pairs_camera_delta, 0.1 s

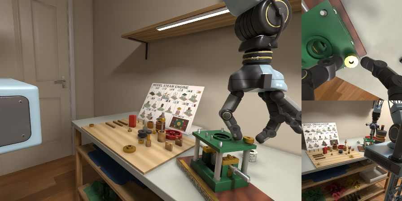R 259 86 386, 0 99 13, 97 4 -24, 31, tips 0 -28 176, 30 125 156, 0 26 178, -30 125 156. Camera 1096, 5 -99 -15

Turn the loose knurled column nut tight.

position x=+0 y=+0 z=-1 rotation rx=+1.1 ry=-23.7 rz=-3.5 grip=+1 thumb thumb_x=+0 thumb_y=-1 thumb_z=+0 index index_x=+0 index_y=+1 index_z=+0 middle middle_x=+0 middle_y=+0 middle_z=+0 ring ring_x=+0 ring_y=+0 ring_z=+0
